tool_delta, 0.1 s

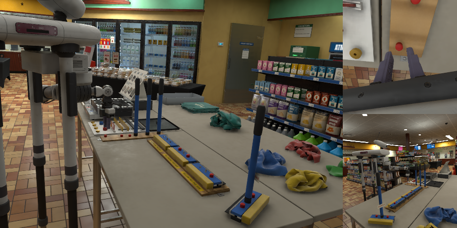R -370 504 1635, 0 100 -1, 69 -1 -73, 27. Base. Camera 583, 2 24 97, 100 -6 0

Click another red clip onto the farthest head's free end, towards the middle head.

R497498512500501500500 B500500500
